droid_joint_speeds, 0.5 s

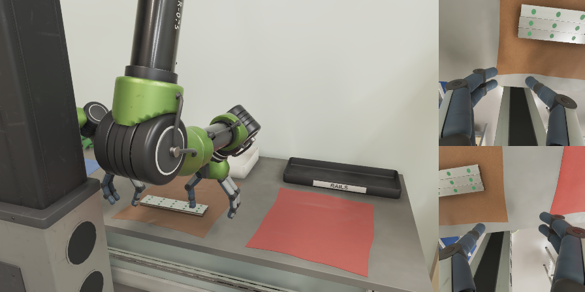R joints 8 -27 111 39 -89 81, 280 -181 80, 0 -1 -100, -4 -100 1, 91, tips 0 -55 146, 12 54 147, -12 54 147. L joints -21 -25 106 40 -70 100, 274 75 57, 1 0 -100, -1 -100 0, 46, tips 0 32 145, 12 -32 146, -12 -32 146. Torso joints 835. Base. Camera -478 -460 566, 88 30 -37, 32 -95 0

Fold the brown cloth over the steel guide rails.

[-0.21, -0.02, -0.07, 0.04, 0.20, 0.12, 0.45, 0.000, 0.019, 0.000, 0.000, -0.017, 0.000, 0.000, -0.019, 0.000, 0.02, 0.01, -0.04, 0.03, 0.00, -0.03, 0.65, 0.000, -0.003, 0.001, 0.000, 0.005, 0.000, 0.000, 0.002, 0.002, 0.000, 0.000, 0.000, 0.000]
